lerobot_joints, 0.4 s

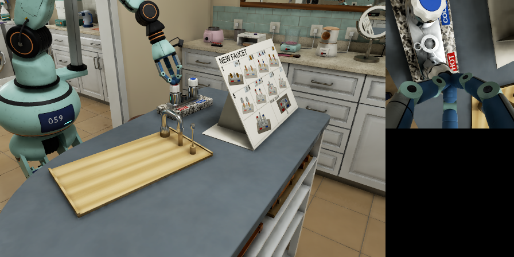R joints -36 18 113 145 -22 -72, 439 288 973, 39 11 -91, 69 -69 21, 0, tips 0 -6 148, 6 5 148, -8 5 148. Torso joints 266. Camera 1140 -494 1292, -55 70 -45, 79 62 0
{"j1.pos": -36.5, "j2.pos": 18.1, "j3.pos": 113.3, "j4.pos": 144.8, "j5.pos": -22.5, "j6.pos": -71.6, "grip.pos": 0, "thumb_x.pos": 0.0, "thumb_y.pos": -6.3, "thumb_z.pos": 147.6, "index_x.pos": 6.1, "index_y.pos": 5.0, "index_z.pos": 147.9, "middle_x.pos": -8.1, "middle_y.pos": 5.0, "middle_z.pos": 147.6, "t1.pos": 266.3}

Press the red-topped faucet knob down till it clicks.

{"j1.pos": -36.1, "j2.pos": 19.6, "j3.pos": 113.7, "j4.pos": 142.4, "j5.pos": -20.9, "j6.pos": -69.3, "grip.pos": 26, "thumb_x.pos": 0.0, "thumb_y.pos": 24.7, "thumb_z.pos": 124.1, "index_x.pos": -30.1, "index_y.pos": -17.9, "index_z.pos": 110.9, "middle_x.pos": 27.1, "middle_y.pos": -15.8, "middle_z.pos": 113.3, "t1.pos": 266.1}
